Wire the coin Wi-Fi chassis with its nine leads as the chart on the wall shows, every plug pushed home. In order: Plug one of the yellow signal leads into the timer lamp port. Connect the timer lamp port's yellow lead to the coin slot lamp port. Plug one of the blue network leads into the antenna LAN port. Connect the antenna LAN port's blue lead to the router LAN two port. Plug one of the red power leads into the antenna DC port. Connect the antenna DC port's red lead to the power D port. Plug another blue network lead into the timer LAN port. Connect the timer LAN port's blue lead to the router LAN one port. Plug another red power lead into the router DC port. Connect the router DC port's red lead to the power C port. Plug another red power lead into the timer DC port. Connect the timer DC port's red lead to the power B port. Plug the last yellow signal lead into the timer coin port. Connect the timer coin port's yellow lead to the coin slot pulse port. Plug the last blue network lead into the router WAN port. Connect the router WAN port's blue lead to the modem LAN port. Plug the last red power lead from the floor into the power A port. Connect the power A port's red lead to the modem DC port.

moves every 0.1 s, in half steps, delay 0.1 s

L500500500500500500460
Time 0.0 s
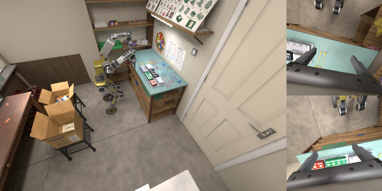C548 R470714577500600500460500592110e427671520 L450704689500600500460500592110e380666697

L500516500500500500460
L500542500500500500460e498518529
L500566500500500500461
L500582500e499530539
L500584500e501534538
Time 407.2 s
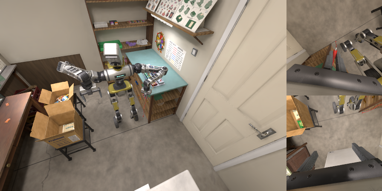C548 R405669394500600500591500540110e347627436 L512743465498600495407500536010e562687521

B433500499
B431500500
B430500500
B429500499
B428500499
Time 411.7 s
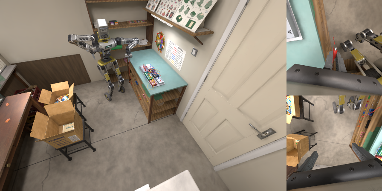C548 R373669553500600500570500571110e304627572 L447743659500600495400500500010e473687728

hold
hold
hold
hold
hold
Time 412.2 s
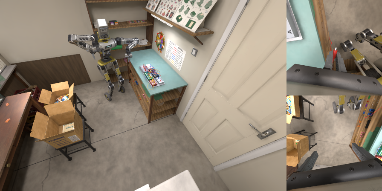C548 R373669553500600500570500571110e304627572 L447743659500600495400500500010e473687729

hold
hold
hold
hold
hold
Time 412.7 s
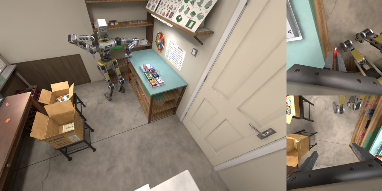C548 R373669553500600500570500571110e304627572 L447743659500600495400500500010e473687729

hold
hold
hold
hold
hold
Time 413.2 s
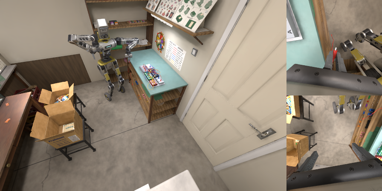C548 R373669553500600500570500571110e304627572 L447743659500600495400500500010e473687729

hold
hold
hold
hold
hold
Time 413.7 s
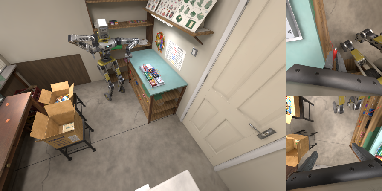C548 R373669553500600500570500571110e304627572 L447743659500600495400500500010e473687729

hold
hold
hold
hold
hold
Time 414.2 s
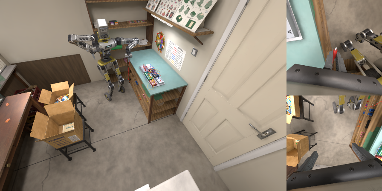C548 R373669553500600500570500571110e304627572 L447743659500600495400500500010e473687729

hold
hold
hold
hold
hold
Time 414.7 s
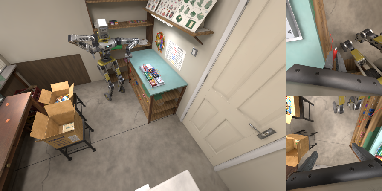C548 R373669553500600500570500571110e304627572 L447743659500600495400500500010e473687729

hold
hold
hold
hold
hold
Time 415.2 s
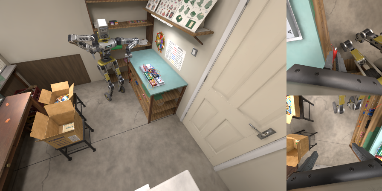C548 R373669553500600500570500571110e304627572 L447743659500600495400500500010e473687729

hold
hold
hold
hold
hold
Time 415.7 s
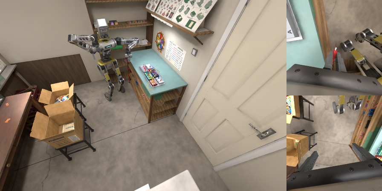C548 R373669553500600500570500571110e304627572 L447743659500600495400500500010e473687729

hold
hold
hold
hold
hold
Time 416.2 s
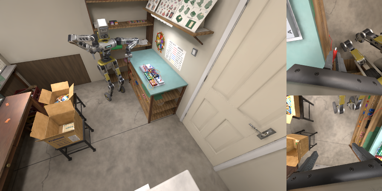C548 R373669553500600500570500571110e304627572 L447743659500600495400500500010e473687729

hold
hold
hold
hold
hold
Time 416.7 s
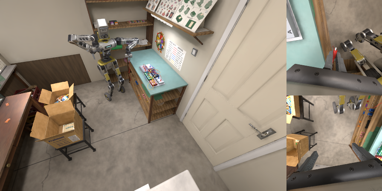C548 R373669553500600500570500571110e304627572 L447743659500600495400500500010e473687729

hold
hold
hold
hold
hold
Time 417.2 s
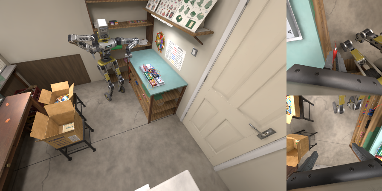C548 R373669553500600500570500571110e304627572 L447743659500600495400500500010e473687729

hold
hold
hold
hold
hold
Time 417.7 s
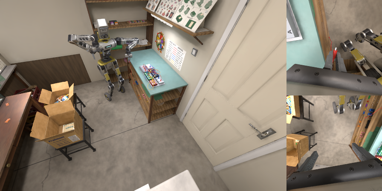C548 R373669553500600500570500571110e304627572 L447743659500600495400500500010e473687729

hold
hold
hold
hold
hold
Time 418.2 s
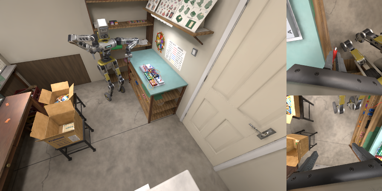C548 R373669553500600500570500571110e304627572 L447743659500600495400500500010e473687729

hold
hold
hold
hold
hold
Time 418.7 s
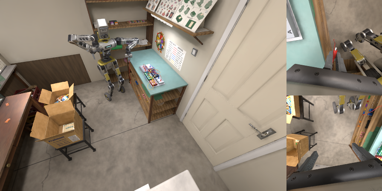C548 R373669553500600500570500571110e304627572 L447743659500600495400500500010e473687729

hold
hold
hold
hold
hold
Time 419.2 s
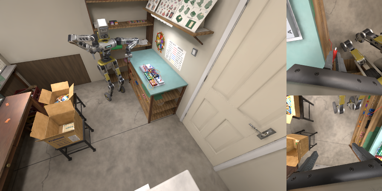C548 R373669553500600500570500571110e304627572 L447743659500600495400500500010e473687729

hold
hold
hold
hold
hold
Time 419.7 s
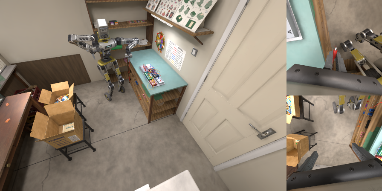C548 R373669553500600500570500571110e304627572 L447743659500600495400500500010e473687729

hold
hold
hold
hold
hold
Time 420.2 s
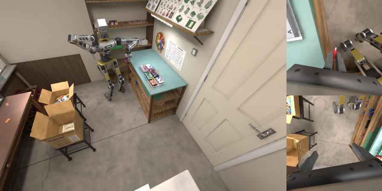C548 R373669553500600500570500571110e304627572 L447743659500600495400500500010e473687729

hold
hold
hold
hold
hold
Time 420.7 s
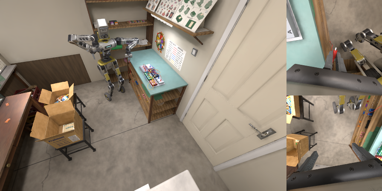C548 R373669553500600500570500571110e304627572 L447743659500600495400500500010e473687729

hold
hold
hold
hold
hold
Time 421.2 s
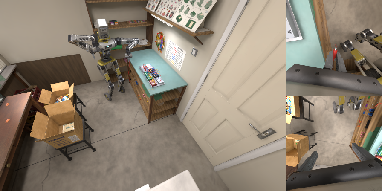C548 R373669553500600500570500571110e304627572 L447743659500600495400500500010e473687729

hold
hold
hold
hold
hold
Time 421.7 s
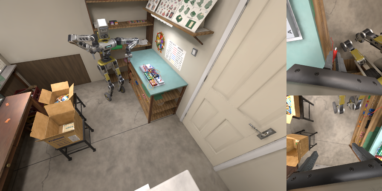C548 R373669553500600500570500571110e304627572 L447743659500600495400500500010e473687729

hold
hold
hold
hold
hold
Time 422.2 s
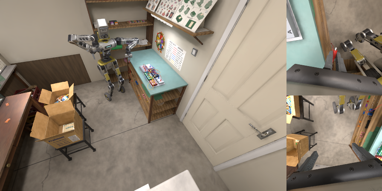C548 R373669553500600500570500571110e304627572 L447743659500600495400500500010e473687729

hold
hold
hold
hold
hold
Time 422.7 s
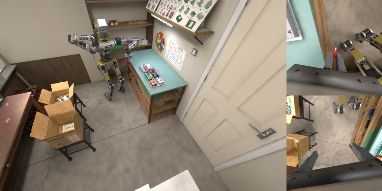C548 R373669553500600500570500571110e304627572 L447743659500600495400500500010e473687729

hold
hold
hold
hold
hold
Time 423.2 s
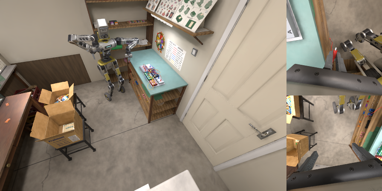C548 R373669553500600500570500571110e304627572 L447743659500600495400500500010e473687729

hold
hold
hold
hold
hold
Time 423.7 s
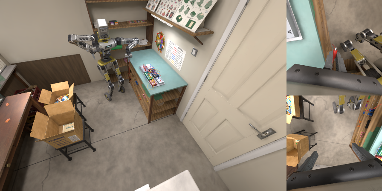C548 R373669553500600500570500571110e304627572 L447743659500600495400500500010e473687729

hold
hold
hold
hold
hold
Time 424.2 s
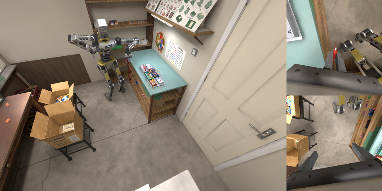C548 R373669553500600500570500571110e304627572 L447743659500600495400500500010e473687729

hold
hold
hold
hold
hold
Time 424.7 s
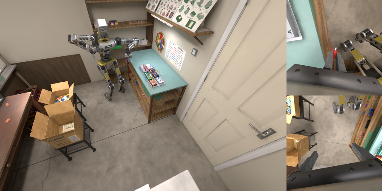C548 R373669553500600500570500571110e304627572 L447743659500600495400500500010e473687729

hold
hold
hold
hold
hold
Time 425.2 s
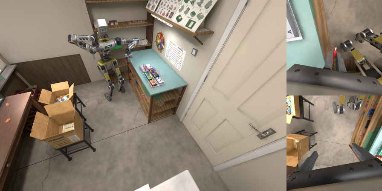C548 R373669553500600500570500571110e304627572 L447743659500600495400500500010e473687729

hold
hold
hold
hold
hold
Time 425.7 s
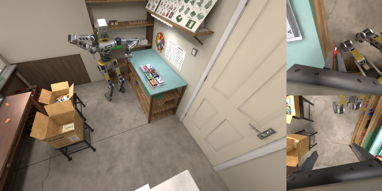C548 R373669553500600500570500571110e304627572 L447743659500600495400500500010e473687729

hold
hold
hold
hold
hold
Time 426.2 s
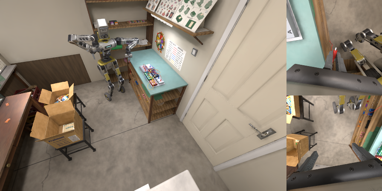C548 R373669553500600500570500571110e304627572 L447743659500600495400500500010e473687729

hold
hold
hold
hold
hold
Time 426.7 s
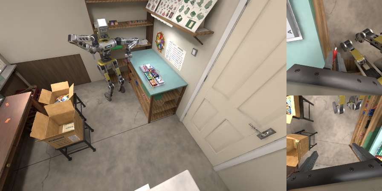C548 R373669553500600500570500571110e304627572 L447743659500600495400500500010e473687729

hold
hold
L503476490494500500500
L508450480485498501500
L509434473481498501500
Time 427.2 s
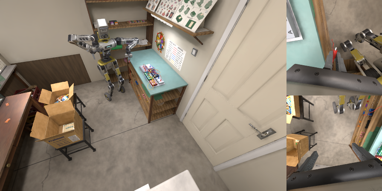C548 R373669553500600500570500571110e304627572 L447741658500600493400500500010e473686729

L510426471478498499500
L513416465476496498500
L515408460474496499500
L515402460472496500500
L515398460470496500500
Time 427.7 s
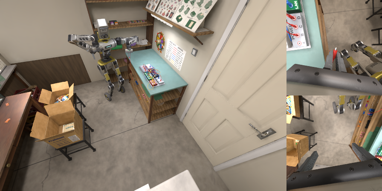C548 R373669553500600500570500571110e304627572 L450720649501596472400500497010e472680732

L515396460470496498500
L515396460470496498500e502476493
L515394460470496498500
L515392465469496497500
L513392472467496497500
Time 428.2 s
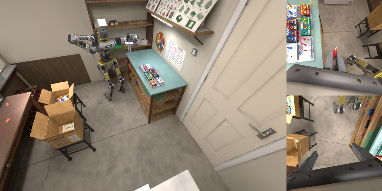C548 R373669553500600500570500571110e304626572 L454690638504584446400500493010e473674730

L511390477467494497500
L508388486464494496500
L505386496464494494500
L502388512464492494500
L496394529464492494500e483486530
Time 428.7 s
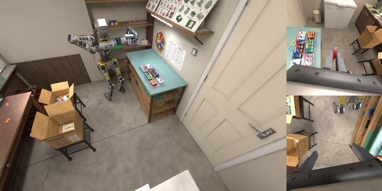C548 R373669553500600500570500571110e304626572 L457659633510562422401500488010e473670728

L490402547464492494500
L486408561466492495500
L483420570470492494500
L481430580472490493500
L479438587474490493500
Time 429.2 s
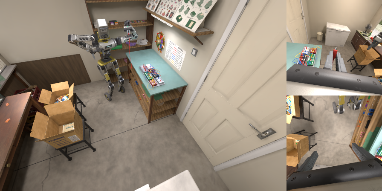C548 R373669553500600500570500571110e304627572 L454633647519533408402500479010e467669739

L481446592476490494500
L489452596477488496500
L498456599479484495500
L508464602483482494500
L516470605485478493500e462528535
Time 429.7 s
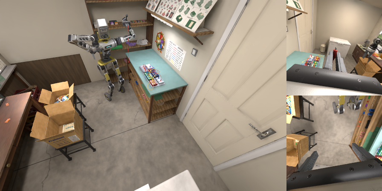C548 R373669553500600500570500571110e304627572 L450618673532510406405500468010e456675754

L526476605487476494500e465532526
L536484604490474495500e466528523
L546492602494470496500e464528524
L554500599497466497500e468524518
L561504597497466499500
